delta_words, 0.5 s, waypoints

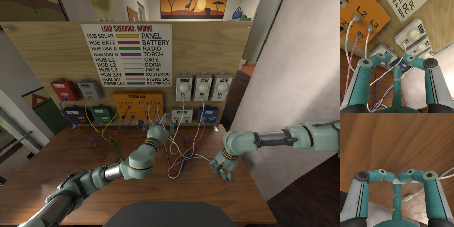R 259 588 295, 0 100 1, -17 -1 99, 11, tips 0 -14 131, 10 5 130, -13 7 132. L -19 348 428, 31 0 95, 16 -98 -6, 32, tips 0 24 147, 21 -12 146, -21 -12 147. Base. Head 0 36. Camera 607, 0 59 81, 100 0 0

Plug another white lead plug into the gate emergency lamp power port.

R left 7 up 91 away 9 ccw 33 tipright 1 close 11t500502499i496503500m507493495 L right 0 close 1t500500500i500500500m500501500 B500500500
